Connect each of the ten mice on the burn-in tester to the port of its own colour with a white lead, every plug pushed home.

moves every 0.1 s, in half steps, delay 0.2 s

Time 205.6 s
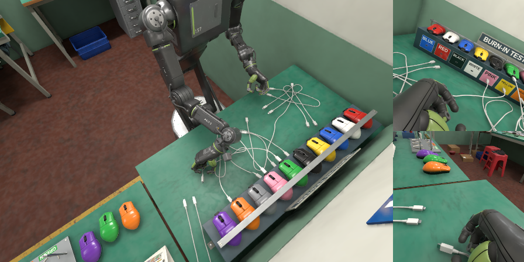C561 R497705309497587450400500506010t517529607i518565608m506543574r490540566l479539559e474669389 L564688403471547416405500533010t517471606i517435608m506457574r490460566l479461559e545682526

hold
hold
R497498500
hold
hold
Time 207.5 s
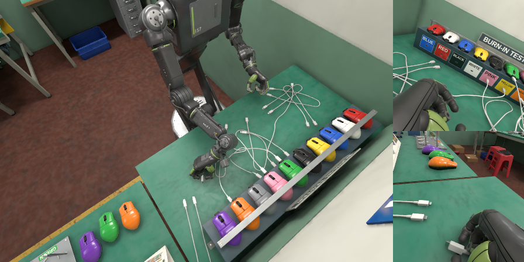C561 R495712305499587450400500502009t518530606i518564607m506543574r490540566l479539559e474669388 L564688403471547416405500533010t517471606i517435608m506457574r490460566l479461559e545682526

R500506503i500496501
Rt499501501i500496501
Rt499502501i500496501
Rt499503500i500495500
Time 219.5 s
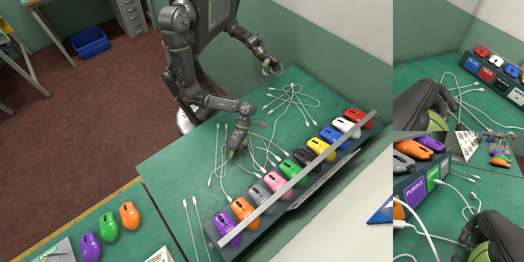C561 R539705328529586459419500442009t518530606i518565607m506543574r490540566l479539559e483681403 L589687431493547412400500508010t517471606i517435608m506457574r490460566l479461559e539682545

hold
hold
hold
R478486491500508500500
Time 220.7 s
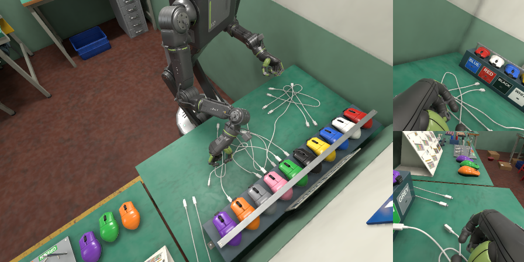C561 R514694314514586452404501473009t518530606i518565607m506543574r490540566l479539559e480678396 L590687431493547412400500508010t517471606i517435608m506457574r490460566l479461559e540682545

R463544472499516501500
R482546490499508499500
R496536499
R500518503
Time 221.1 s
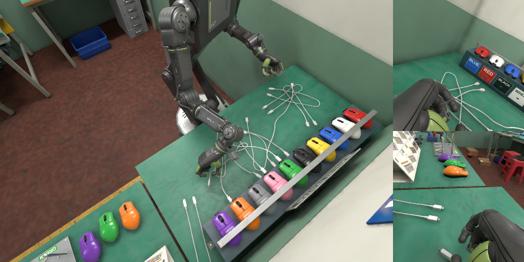C561 R503700305505587451401500490009t518530606i518565607m506543574r490540566l479539559e480676391 L590688431493547412400500508010t517471606i517435608m506457574r490460566l479461559e540683545

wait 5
R500496503
hold
R500496503
hold
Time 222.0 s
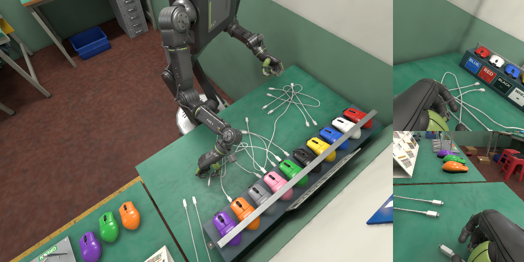C561 R502705305505587450400501491009t518530606i518565607m506543574r490540566l479539559e480676392 L590687431493547412400500508010t517471606i517435608m506457574r490460566l479461559e540683545

hold
R501508493499514501500
R501518484500526503500
R502522483501528501500
R504524487500524500500
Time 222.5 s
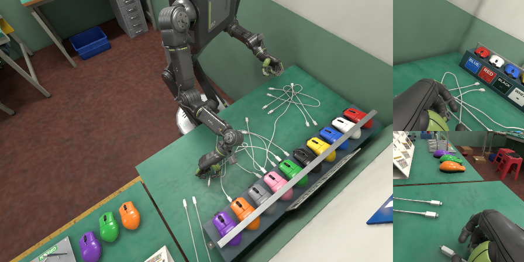C561 R502707303501586450400500498009t518530606i518565607m506543574r490540566l479539559e482675391 L589687431493547412400500508010t517471606i517435608m506457574r490460566l479461559e540683545

R503522494500514500500
R500518500500506500500
R497508503
R497506503
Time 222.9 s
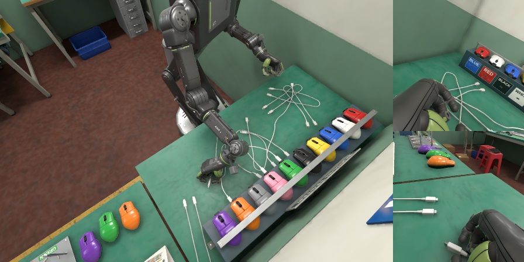C561 R502712301494587451401500512009t518530606i518565607m506543574r490540566l479539559e491671387 L590688431493547412400500508010t517471606i517435608m506457574r490460566l479461559e540683545

Rt499499501i500500501
Rt499504501i500496501
hold
Ri500496501
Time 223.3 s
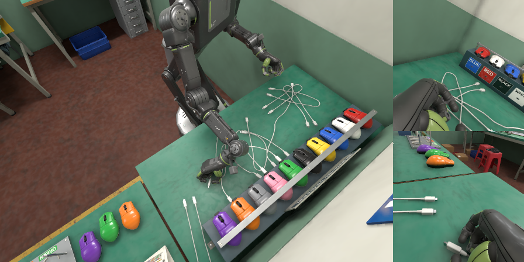C561 R502712301493587450401500513009t519530606i518564607m506543574r490540566l479539559e491670386 L590687431493547412400500508010t517471606i517435608m506457574r490460566l479461559e540682545

Rt499503500i500495500
hold
Rt499502500i501495500
Rt499497500i501496500
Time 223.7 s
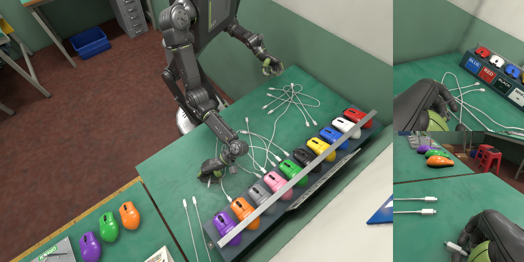C561 R502712301493586450401500513003t519533606i518559608m506543574r490540566l479539559e491670386 L590687431493547412400500508010t517471606i517435608m506457574r490460566l479461559e540683545

Ri501496500
Ri500496501
Ri500496501
Rt499501500i500499500
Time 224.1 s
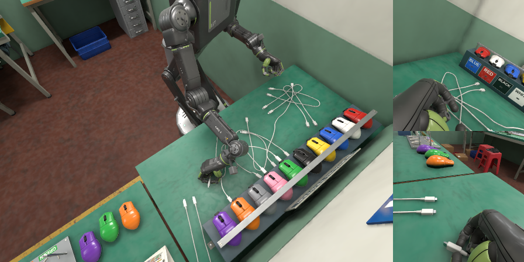C561 R502712301493587450401500513001t519533605i519555607m506543574r490540566l479539559e491670386 L590687431493547412400500508010t517471606i517435608m506457574r490460566l479461559e540683545

Rt500508498i501495497m500500498r500501498l500501498
Rt500513495i502490493m500500497r500500497l501500497
Rt500514494i502488493m500500497
Rt500514493m500500497r500500497l501500497
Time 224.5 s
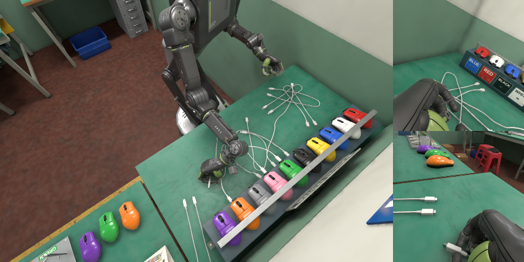C561 R502712301493587450401500513000t519534605i520553607m507543573r490540565l479539558e491670386 L590687431493547412400500508010t517471606i517435608m506457574r490460566l479461559e540683545

Ri503487492m500500497r500500497
Ri503486492m500500497l500500498
Rm500500497r500501497l500500498
hold
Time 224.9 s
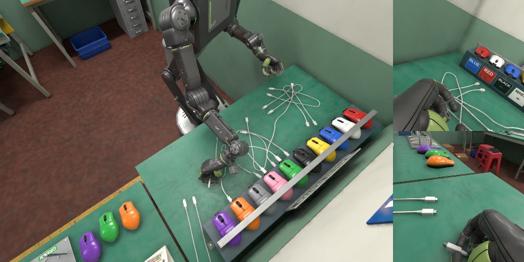C561 R502712301493586450401500513000t518535606i519553608m507544569r490540561l479539555e491670386 L590687431493547412400500508010t517471606i517435608m506457574r490460566l479461559e540683545

Rm500500497r500501497l500501498
R499498501
R499488501t501514492m500500497r500501498l500501498
R499476501
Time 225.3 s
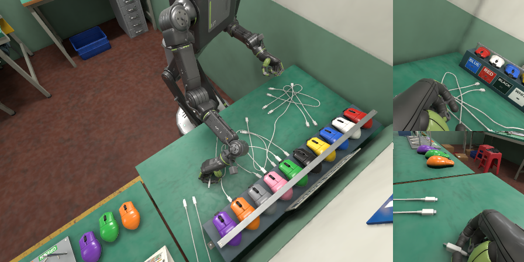C561 R502712301493587450401500513000t518534606i519553608m507544566r490541558l479540553e491670386 L590687431493547412400500508010t517471606i517435608m506457574r490460566l479461559e540683545

R499466501t501510495i502490493m500501498r500501498l500501499
R500468503t501506497i502493496r500501499l500501499
R500474503m500501499
R499484501r500501499
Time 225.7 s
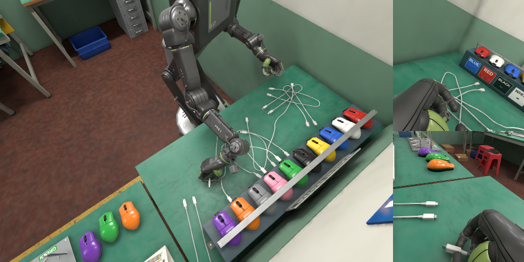C561 R502707301493587451401500512000t518535606i520553609m507544563r490542556l478541551e491670386 L590688431493547412400500508010t517471606i517435608m506457574r490460566l479461559e540683545

hold
hold
R500498503
B500499500
B498493500
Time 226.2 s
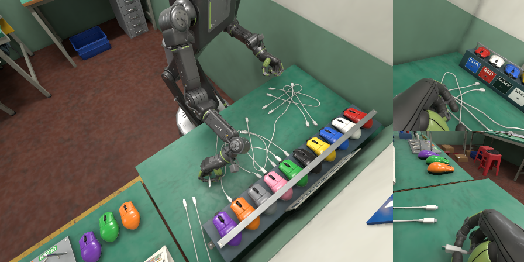C561 R502705301493587451401500513000t518535606i521553609m507545563r490543555l478541550e490670386 L590688431493547412400500508010t517471606i517435608m506457574r490460566l479461559e540683545

B495483500
B492470500
B490460500
B487451500
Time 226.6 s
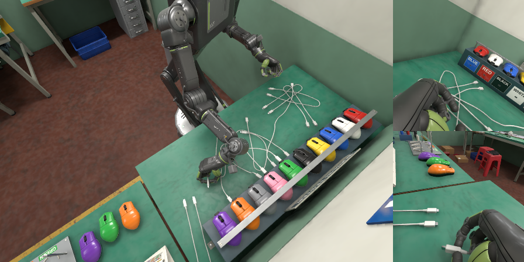C561 R499704299493587450401499512000t518535606i521553609m507545562r490543555l478541550e488670384 L587688429493546412400499508010t517471606i517435608m506457574r490460566l479461559e537682543

B486447500
B486446500
B486448500
B487452500
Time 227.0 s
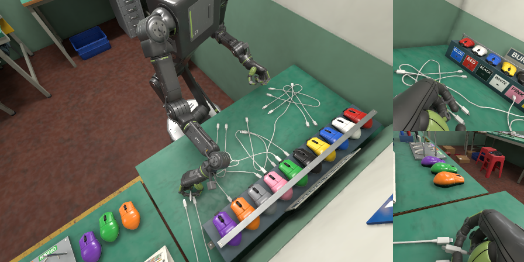C561 R482705286493587451401500513000t518535606i521553609m507545562r490543555l478541550e471670372 L570687417493547412400500508010t517471606i517435608m506457574r490460566l479461559e520683531

B489460500
B492470500
Rt502506497i499493495 B495481500
hold
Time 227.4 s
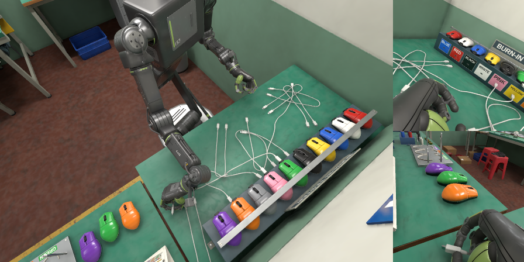C561 R464705273494587451401500513000t518535606i521552609m507545562r490543555l478541550e453670359 L552687404493547412400500508010t517471606i517435608m506457574r490460566l479461559e502682518

hold
Ri501494496
hold
hold
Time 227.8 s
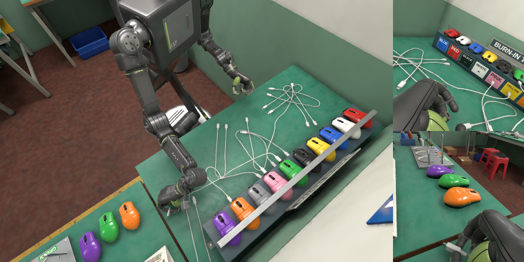C561 R461705271493587451401499512000t519534607i519553608m507545562r490543555l478541550e449670356 L548688402493547412400500507010t517471606i517435608m506457574r490460566l479461559e498682516

hold
hold
hold
hold
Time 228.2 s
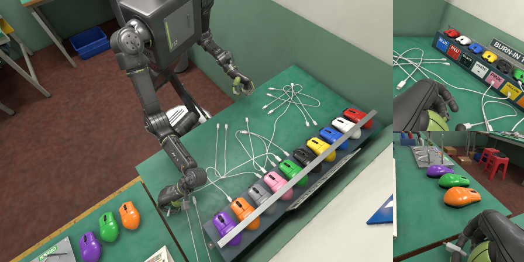C561 R461705271493587451401500513000t519534607i519553608m507545562r490543555l478541550e449670356 L548687401493547412400500508010t517471606i517435608m506457574r490460566l479461559e498683515

hold
R514488518500492500500
R529476534499484499500
R542466549499476499500
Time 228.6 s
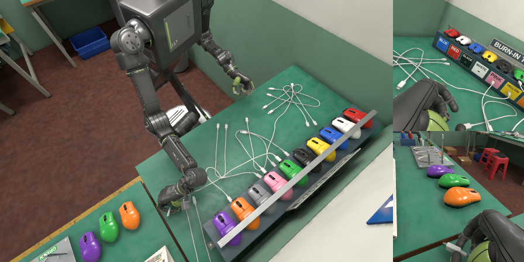C561 R461705271494587451401500512000t519534607i519553608m507545562r490543555l478541550e449670356 L548688401493547412400500508010t517471606i517435608m506457574r490460566l479461559e498683515

R554458559497470500500
R563458562497466500500t500507497i501493496
R568458559500466500500t500509496i502492495
R575460551499466499500t500510495i502491494e505508515
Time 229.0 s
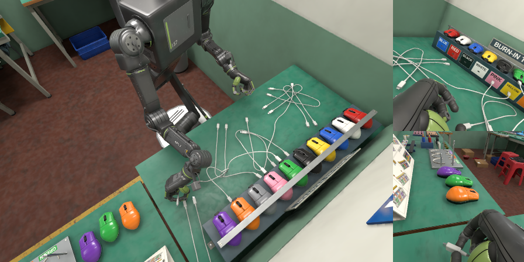C561 R472697282504586449400500492000t519534607i519553608m507545562r490543555l478541550e447675363 L548687401493547412400500508010t517471606i517435608m506457574r490460566l479461559e498683515

R580464542499464499500t501512494i503489493
R587468532499464499500t501513493i501488491
R593468525499466499500t502511494i502489492
R590474516499468499500t501507496i502493495
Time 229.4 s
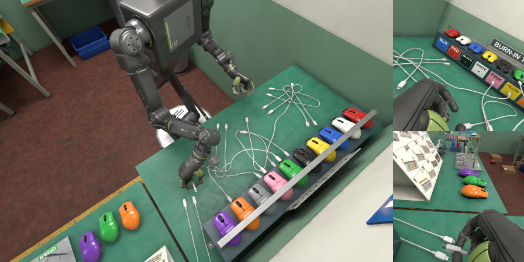C561 R489690293518586451406500466000t518534607i519553608m507545562r490543555l478541550e448678368 L548688401493547412400500508010t517471606i517435608m506457574r490460566l479461559e498683515

R584480508499470499500t501506497i501493496
R573492493499478499500
R558504480499486499500
R537510474t501507496e519482482
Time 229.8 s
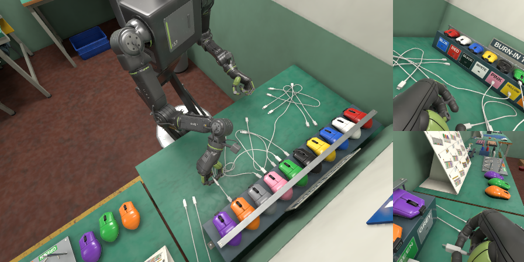C561 R509685295529585456416500445000t519534607i519553608m507545562r490543555l478541550e456675368 L548688401493547412400500508010t517471606i517435608m506457574r490460566l479461559e498683515

R521510476499498499500t501509496i502492495
R508504485t501508496i502493495
Rt500506497i501494496
Rt501506497i500493496
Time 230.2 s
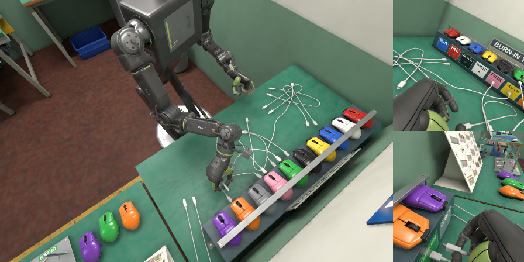C561 R517687290531585456419499442000t519534607i519553608m507545562r490543555l478541550e461672365 L548688401493547412400500508010t517471606i517435608m506457574r490460566l479461559e498683515

hold
Ri501493496
hold
hold
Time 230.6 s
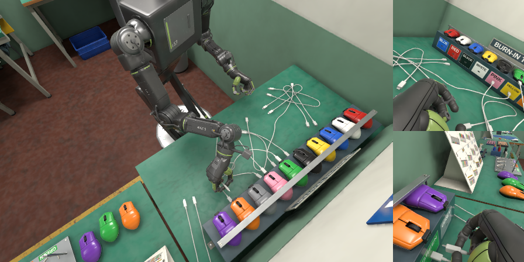C561 R517687290531584456419499442000t519534606i520553608m507545562r490543555l478541550e461671365 L548687401493547412400500508010t517471606i517435608m506457574r490460566l479461559e498683515

R497498500
hold
hold
hold
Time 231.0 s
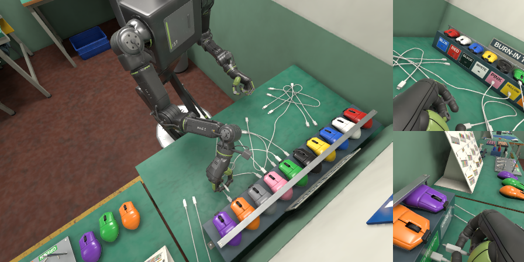C561 R517687290531584456419499442000t519534607i519553608m507545562r490543555l478541550e461671365 L548688401493547412400500508010t517471606i517435608m506457574r490460566l479461559e498683515

hold
R500498500508500488500
R499498499518502473500
R498498496527502457500e487500494
R498498496534502450500e468498476
R497496495537500447500t500507496e465498474
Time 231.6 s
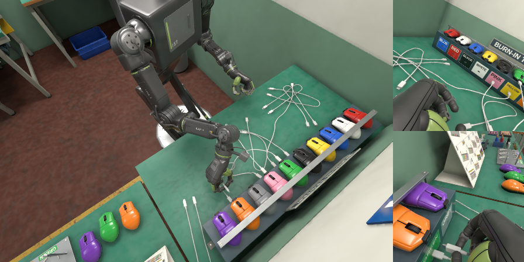C561 R517687289539584462419511442000t519534607i519553608m507545562r490543555l478541550e461672365 L548688401493547412400500508010t517471606i517435608m506457574r490460566l479461559e498683515

R498498496538500446500t501509496i502491495
R500498500538500446500t501510495i502490494e480504495
R500498503538500446500t501509496i502491494e474504493
R499498501537500447500t500507496i501493495
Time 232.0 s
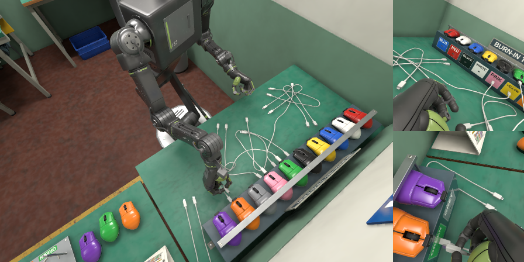C561 R518687289570570483432556452000t519534606i519553608m507545562r490543555l478541550e455672361 L548688401493547412400500508010t517471606i517435608m506457574r490460566l479461559e498682516

R500500503538500446500t500506497
R502498504538500446500
R502498504537500447500e490504499
R500498503530500457500e480502493
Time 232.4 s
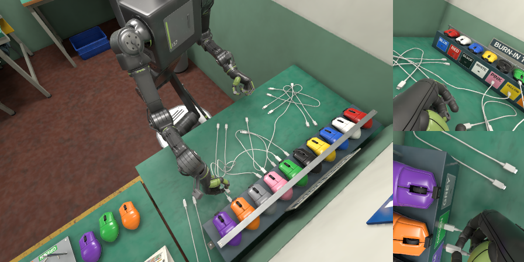C561 R520686289592538499463589473000t519534606i519553608m507545562r490543555l478541550e452673362 L548688401493547412400500508010t517471606i517435608m506457574r490460566l479461559e498682515

R497498503522500469500t501507496
R499498504512500484500t501506497
R502498504503500494500
Rt500506497
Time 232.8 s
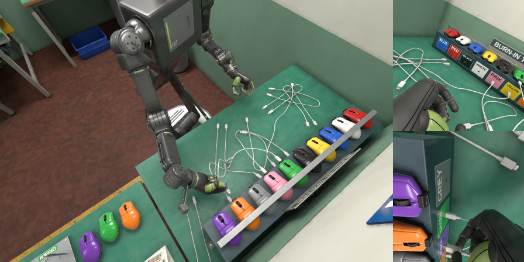C561 R520685290600509504491599494000t519534607i519553608m507545562r490543555l478541550e450673361 L548688401493547412400500508010t517471606i517435608m506457574r490460566l479461559e498682515

hold
hold
hold
hold
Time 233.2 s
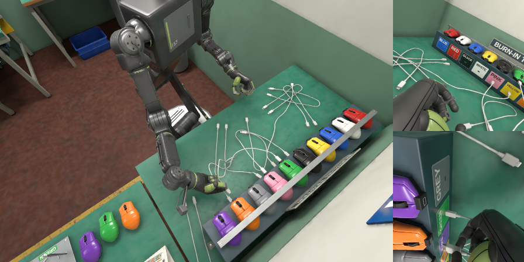C561 R520685290600503504497600497000t519534606i519553608m507545562r490543555l478541550e450673361 L548688401493547412400500508010t517471606i517435608m506457574r490460566l479461559e498682515

R499498504
hold
hold
hold
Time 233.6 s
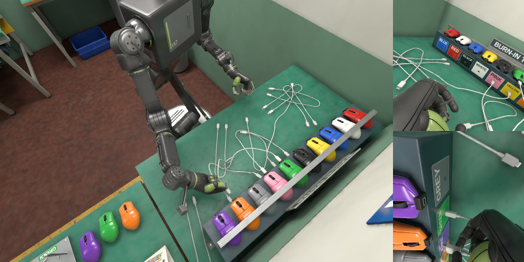C561 R520685290600504504496600497000t519534606i519553608m507545562r490543555l478541550e450673362 L548688401493547412400500508010t517471606i517435608m506457574r490460566l479461559e498682515

hold
R504498490499498499500
R509498478496498499500
R509498481
R508496488
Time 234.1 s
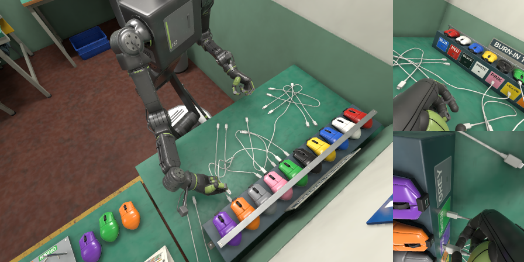C561 R521685289600503505497600496000t519534606i519553608m507545562r490543555l478541550e450673361 L548687401493547412400500508010t517471606i517435608m506457574r490460566l479461559e498682515

R505496494
R504496496
R504498496
R504496496
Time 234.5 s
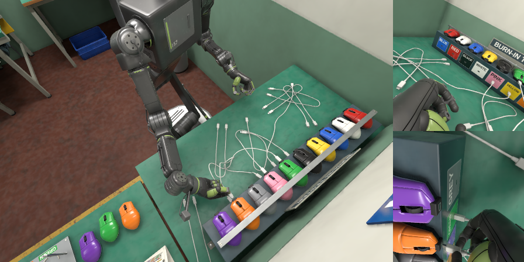C561 R523685286600503505497600496000t519534606i519553608m507545562r490543555l478541550e452670358 L548688401493547412400500508010t517471606i517435608m506457574r490460566l479461559e498682515

R503496497t501507497
Rt501508496i502491495
R503496500499500499500t501510495i502490493
Rt501511494i502489492
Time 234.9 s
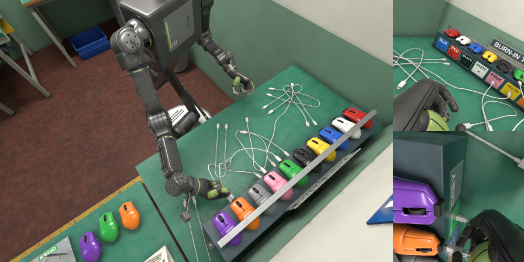C561 R523685285600503505497600496000t518534606i519553608m507545562r490543555l478541550e452670357 L548687401493547412400500508010t517471606i517435608m506457574r490460566l479461559e498682515

Rt502512494i502487492
R501494499501498501500t502516491i502484489r499500500
R503494497506494505500t503519489i503482486
R503492497512490508500
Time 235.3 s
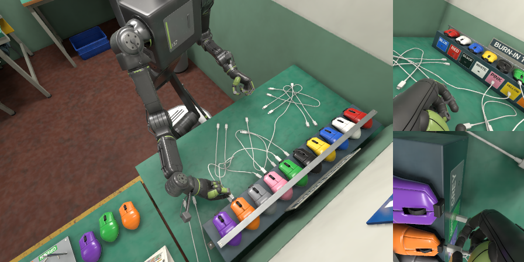C561 R523685285600503505497600495000t518535606i519553608m507545562r490543555l478541550e452670357 L548687401493547412400500508010t517471606i517435608m506457574r490460566l479461559e498682515

R504492493510494507500t504520488i505480485
R508492491506498505500
R509494490504500504500
R511494488503500503500
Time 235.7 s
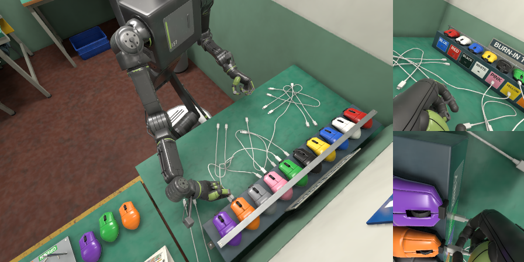C561 R523685285599508510492600502000t517535606i519553608m507545562r489543556l478541550e453666352 L548687401493547412400500508010t517471606i517435608m506457574r490460566l479461559e498682515

R511494485503500503500
R511494485t503520487
R509494484
hold
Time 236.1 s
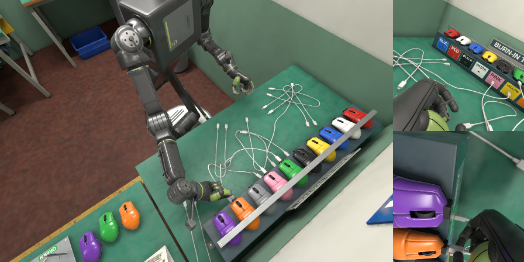C561 R524685284599510511489599505000t516536606i519553609m507545562r489543556l478541550e454663350 L548687402493547412400500508010t517471606i517435608m506457574r490460566l479461559e498682515

R501494493
R497494497497502497500
hold
hold
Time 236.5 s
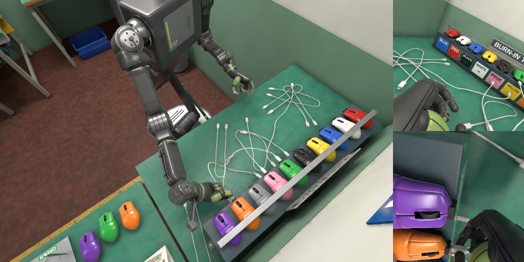C561 R525685283599510511490599505000t515537605i519554609m507545562r489543556l478541550e455662349 L548687402493547412400500508010t517471606i517435608m506457574r490460566l479461559e498682515

hold
Rt506522486i506477481
Rt506524483i506475478
R500494494t506525483
R502494491t506525482i507474477
R502494491
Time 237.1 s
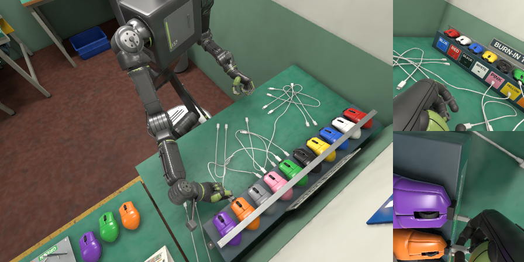C561 R525685283599509511490599505000t515537605i519554609m507545562r489543556l478541550e454663350 L548687401493547412400500508010t517471606i517435608m506457574r490460566l479461559e498682515

R504494490
hold
R504494490
R501494493
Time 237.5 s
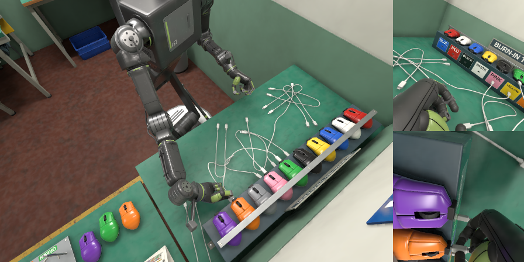C561 R525685283599509511490599505000t515537605i519554609m507545562r489543556l478541550e455662349 L548687402493547412400500508010t517471606i517435608m506457574r490460566l479461559e498682515

R498494496
hold
hold
hold
R500496500
